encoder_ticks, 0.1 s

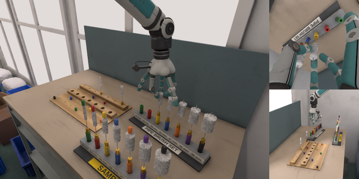R joints 3 50 76 -8 53 -4, 713 -56 194, 2 -11 -99, 100 10 1, 26, tips 0 -21 146, 96 -32 141, 12 17 147, -12 17 146, -97 -32 142. Torso joints 841. Base. Camera 288 -454 517, 52 71 -47, 81 -58 2
2077,2611,2910,1960,2656,2007,26,0,-21,146,96,-32,141,12,17,147,-12,17,146,-97,-32,142,841,0,0,2048

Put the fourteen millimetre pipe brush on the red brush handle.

2077,2611,2911,1960,2656,2007,29,0,-23,146,108,-36,133,14,19,147,-14,18,146,-108,-35,134,841,0,0,2048
